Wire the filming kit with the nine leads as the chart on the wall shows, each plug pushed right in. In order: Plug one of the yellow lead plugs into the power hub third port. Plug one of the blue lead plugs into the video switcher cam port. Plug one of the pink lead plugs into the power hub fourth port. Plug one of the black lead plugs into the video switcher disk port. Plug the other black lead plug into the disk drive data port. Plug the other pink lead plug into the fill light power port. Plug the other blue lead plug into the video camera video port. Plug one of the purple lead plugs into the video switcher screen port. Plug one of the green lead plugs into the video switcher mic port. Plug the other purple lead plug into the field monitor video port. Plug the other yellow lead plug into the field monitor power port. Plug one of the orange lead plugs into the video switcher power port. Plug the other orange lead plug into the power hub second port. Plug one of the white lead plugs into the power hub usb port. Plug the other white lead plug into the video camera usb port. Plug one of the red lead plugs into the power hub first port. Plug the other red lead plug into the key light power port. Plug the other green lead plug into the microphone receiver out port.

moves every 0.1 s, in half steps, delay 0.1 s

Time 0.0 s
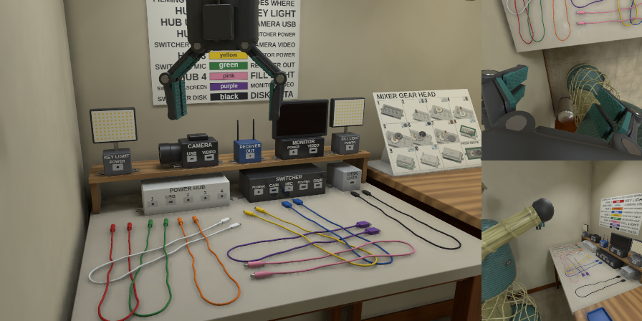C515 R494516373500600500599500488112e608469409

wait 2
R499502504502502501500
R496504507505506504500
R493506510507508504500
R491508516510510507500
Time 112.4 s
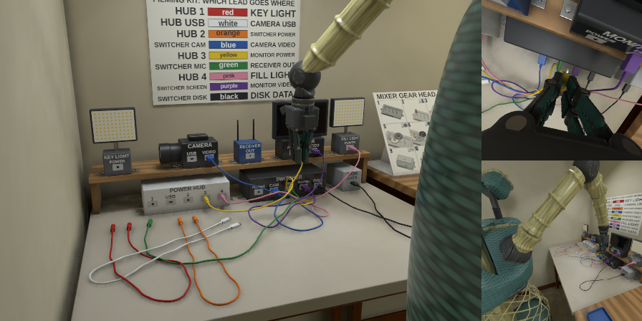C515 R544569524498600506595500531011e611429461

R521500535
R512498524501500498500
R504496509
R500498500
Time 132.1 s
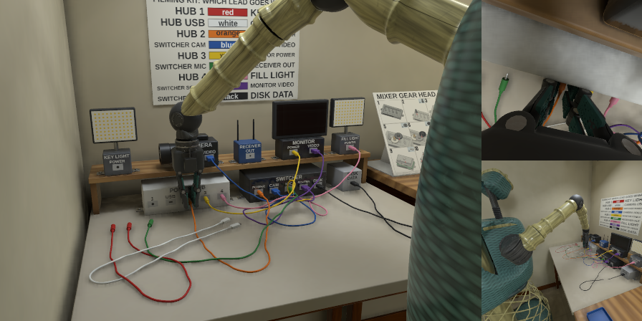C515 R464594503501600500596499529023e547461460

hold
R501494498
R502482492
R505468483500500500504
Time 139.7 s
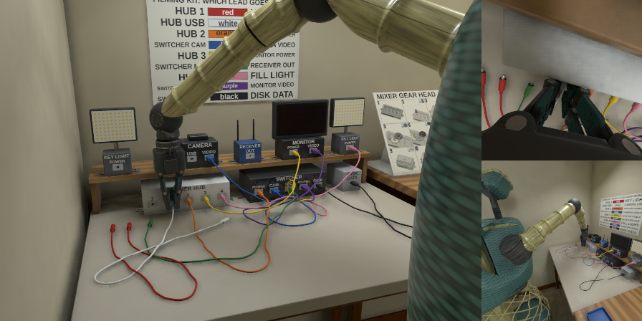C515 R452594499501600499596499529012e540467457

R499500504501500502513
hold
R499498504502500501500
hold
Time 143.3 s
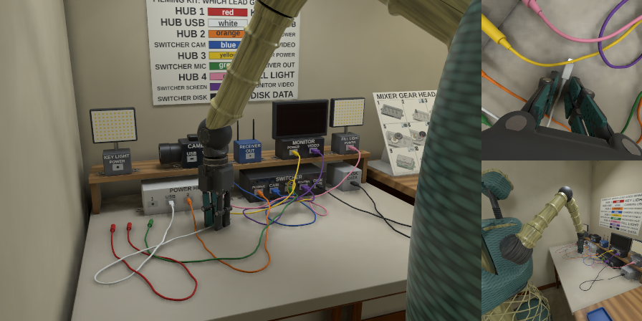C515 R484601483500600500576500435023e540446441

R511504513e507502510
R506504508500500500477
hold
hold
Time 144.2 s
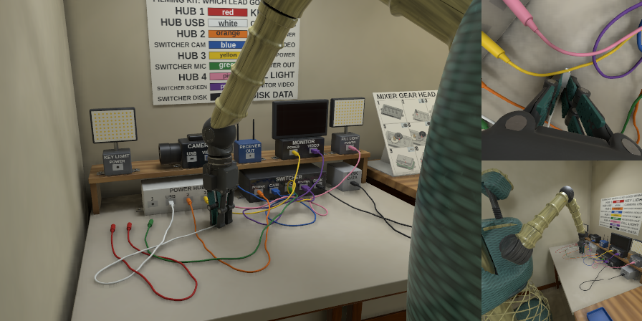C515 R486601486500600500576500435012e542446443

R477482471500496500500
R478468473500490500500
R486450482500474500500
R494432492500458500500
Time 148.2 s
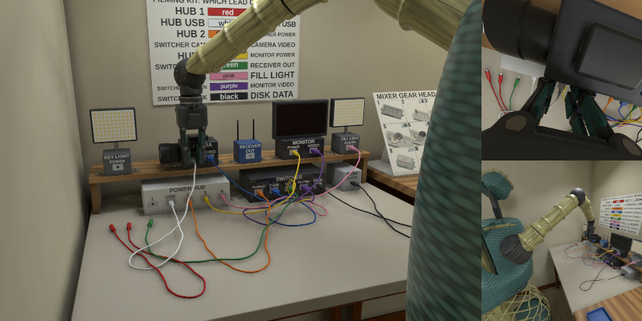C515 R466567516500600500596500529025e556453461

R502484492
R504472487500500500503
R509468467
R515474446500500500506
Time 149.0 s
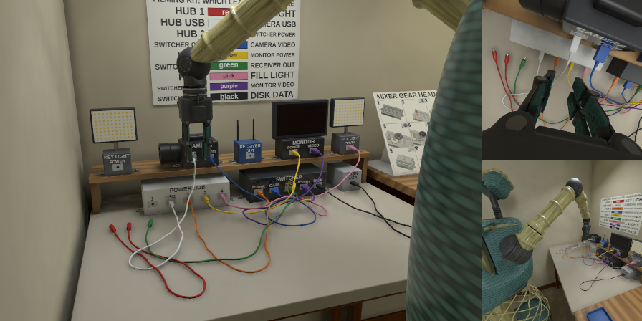C515 R471560499500600500595500532043e563438453

R540512393498452499500e537464486
R545526398499442498500e534478497
R545546405499432498500
R543562412498424499500
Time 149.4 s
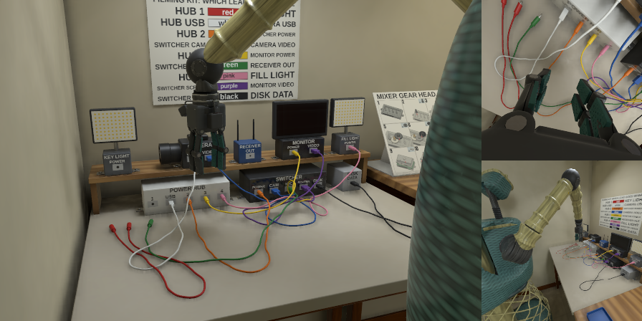C515 R480562475500600501578500562050e570430449

R542568416498420499500
R542568418498420499500e506522529
R539562422498428499500e499524525
R535554429498438499500e492518514
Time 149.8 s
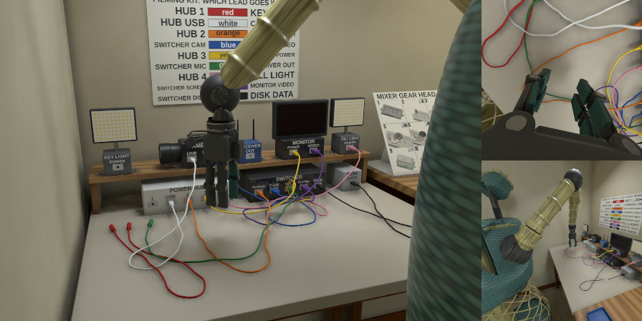C515 R488575459500600501537499593050e573432453

R529544440500450500500e488514507
R524534451500462500500
R516522465498476499500
R510512478498486499500
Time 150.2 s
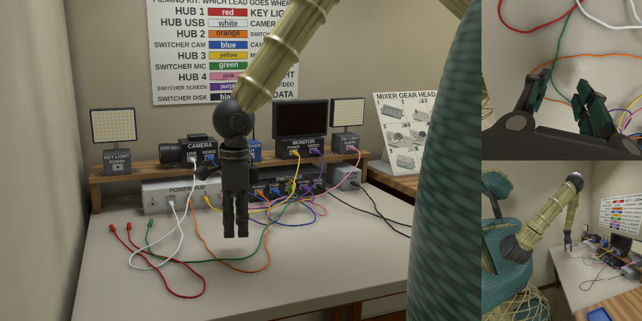C515 R496587443500600500490500599050e570435454

R505506489500492500500
hold
hold
hold
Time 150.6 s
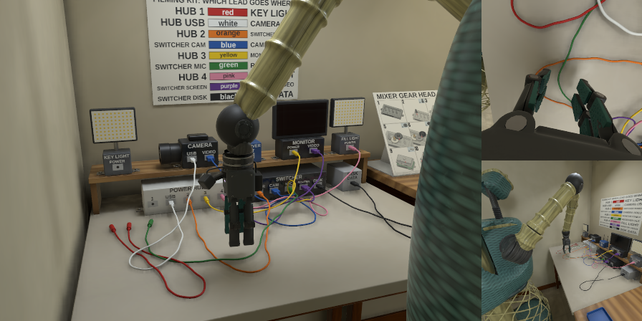C515 R498589440500600500482500598050e569435454

hold
hold
R502508499500490500466
R506516500500476500500
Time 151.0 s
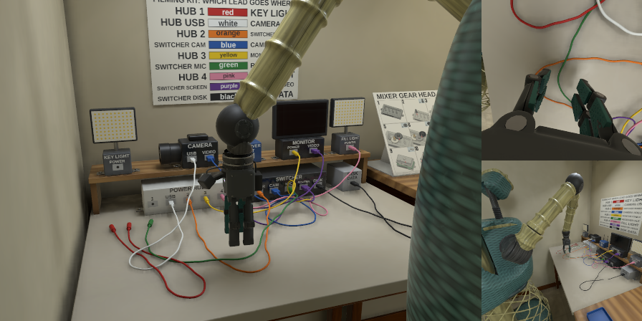C515 R498589440500600500483500598050e569435454

R510524501500466500500
R513528499500464500500
R509532498500470500500e496528522
R507534498500478500500
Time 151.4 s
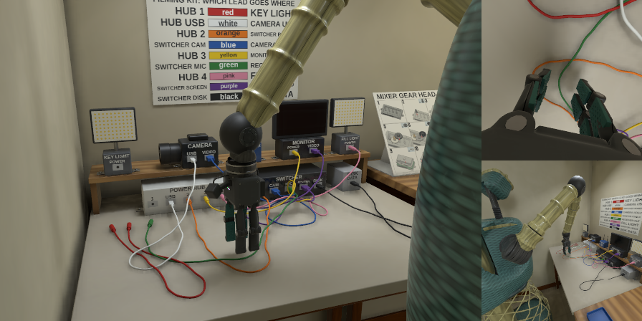C515 R500594440500600500461500592044e569439458

R504534499500488500500
R500528500500496500484
R501516498
hold
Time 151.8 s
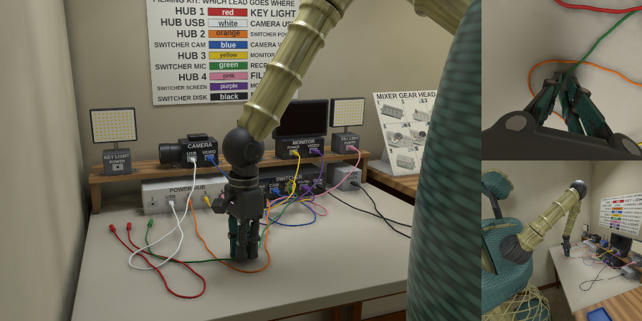C515 R500601440500600500451500587005e566445460

hold
hold
hold
R508490500
R518478503500502500500
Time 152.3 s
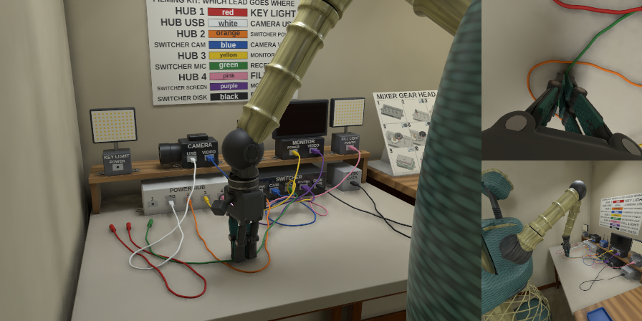C515 R500601440500600500451500587003e565444460

R542482508500506500500
R561492511500510500500e543478504
R571496514500510500500
R574500517501510498500
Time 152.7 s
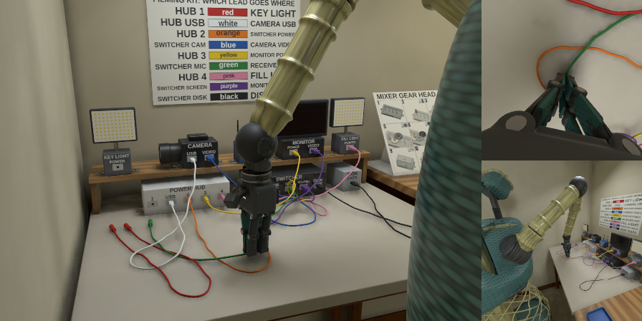C515 R509598441499600500455500589003e573440460

R575500515501512498500
R575498515500512500500e542480499
R575498515500510500500e545482502
R575500513501510498500e540482499
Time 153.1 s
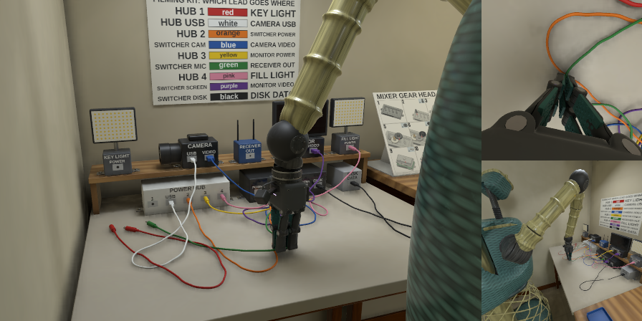C515 R525598444499600500462500593003e582435459

R573500512501510498500e537482496
R571500514501510498500
R575500515501510498500
R575500513500510500500
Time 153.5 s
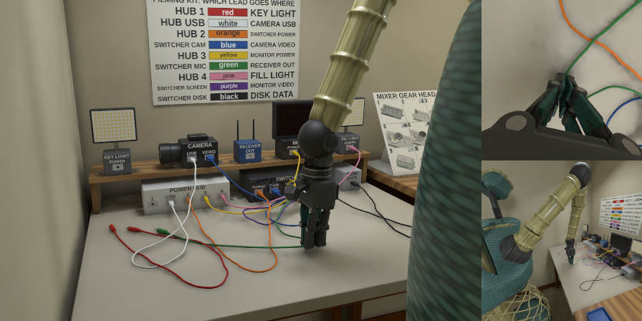C515 R542598447500600500470500595003e591431459

R571498512500510500500e543486495
R568500511501508498500e542490499
R555500511501506498500e530492498
R537500508501506498500e518492497
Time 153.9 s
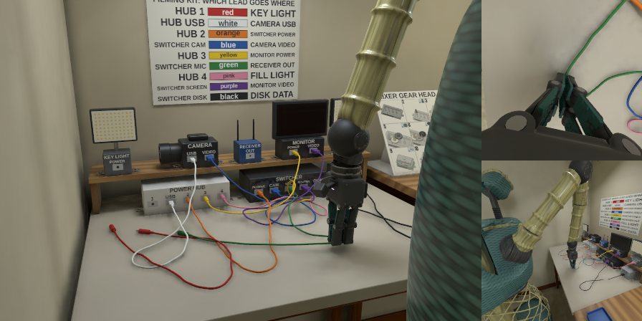C515 R558598450499600500477500597003e600427458

R518498503
R506500500
hold
hold
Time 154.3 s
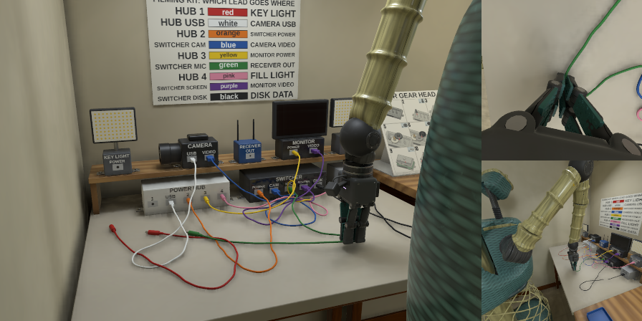C515 R563598451500600500479500598003e603426457

R515500506500496500500
R535500516500494500500
R549500524500492500500
R558500529500490500500e568502509
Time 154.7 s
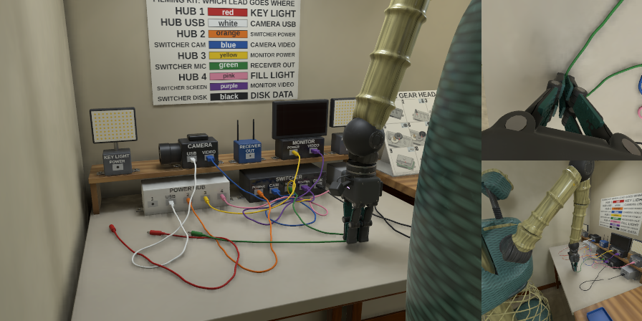C515 R567598453500600500477500597003e606426458

R562498532500488500500e576504509
R561498536501488498500e575506507
R558500539501490498500e572506504
R555500540501490498500e572510502
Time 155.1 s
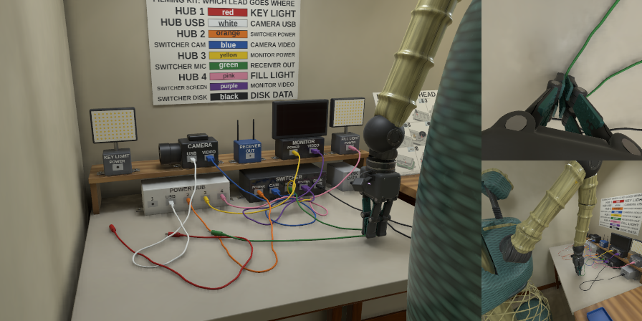C515 R580598460499600499468500595003e623427460

R551498541502490499500e571510499
R546500536502492499500
R532504526501494498500
R520506516501496498500
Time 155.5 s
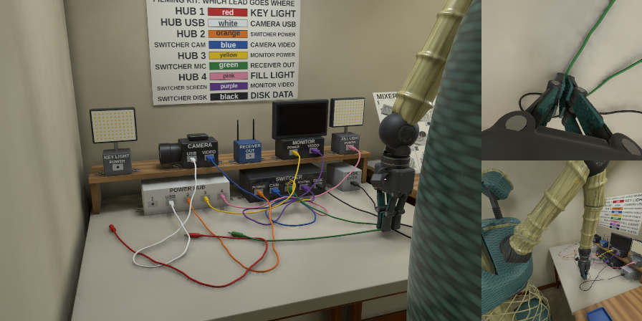C515 R592598468499600500462500592003e640430460

R508504508
hold
hold
hold
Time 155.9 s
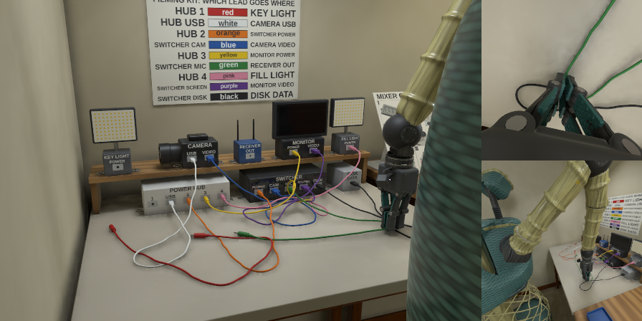C515 R594599471500600500460500592003e642431461

R501500498500500500517
hold
hold
hold
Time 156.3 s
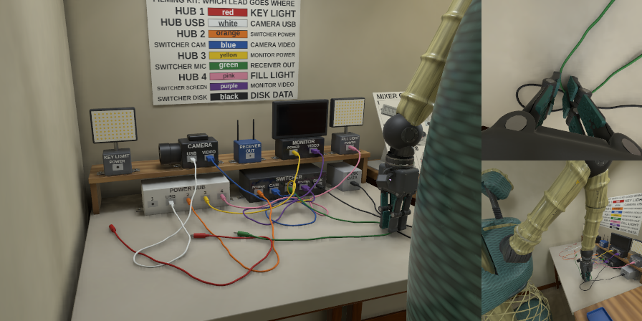C515 R594599471500600500460500592021e642431460

R498488499
R498468499
R490456499500502500500
R471452498500508500500e524482474
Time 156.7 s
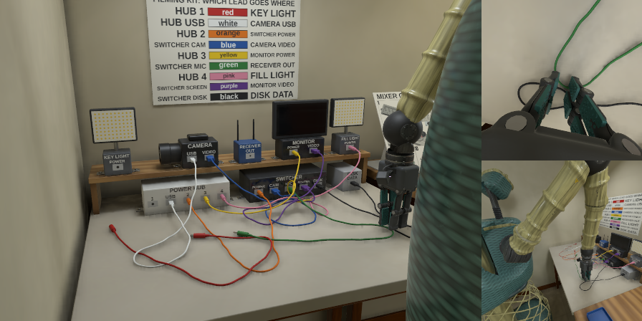C515 R594596471500600500460500592021e644429458

R441460496500516500506e485484487
R410476494500526500500e432484504
R390486492500532500511
R382488490500534500500
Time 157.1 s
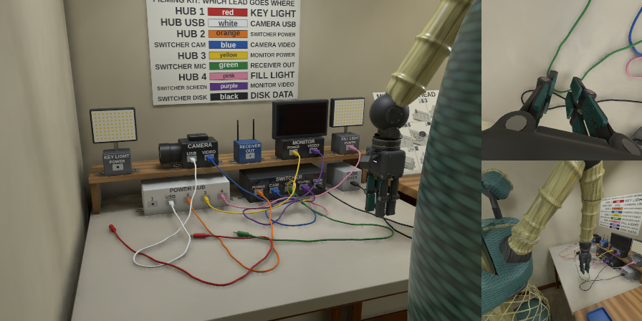C515 R582588470500600500472500596027e640425455

R380488489499534502507
R379488489499534502500
R378488491499534502508e407502497
R377488493499536502500
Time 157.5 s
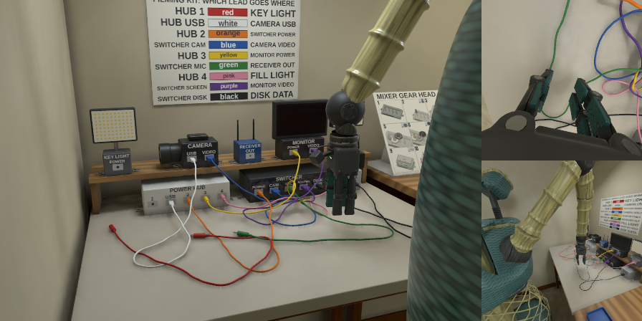C515 R556585468501600500497500600042e614423455

R378490491499536502500
R378494491499534502500
R382504492499534502500
R392514492499532502500e409524491
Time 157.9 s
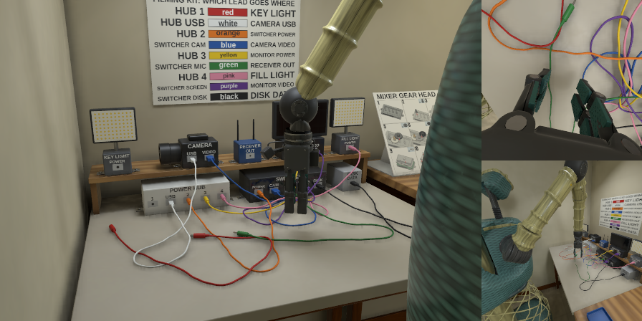C515 R529583466501600500524500597050e592424452

R406522494499526502500e421526494
R424524495501522502500e431526495
R445520497501516502500e450520494
R465514499499510502500
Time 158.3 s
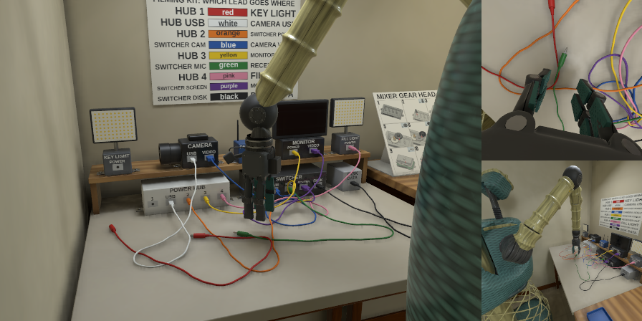C515 R508587465501600500544500590050e574429450

R482508499499506502500
hold
R498500499
hold
